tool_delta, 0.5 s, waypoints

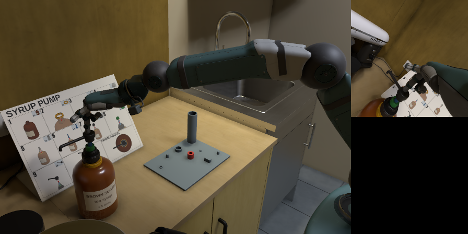R -221 425 712, -36 93 -1, -90 -35 24, 0, tips 52 86 91, 19 53 126, 6 44 74. Camera 1500, 0 48 88, 100 0 0

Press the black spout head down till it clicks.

R503503491502499500500t470459491i499492498m500500500
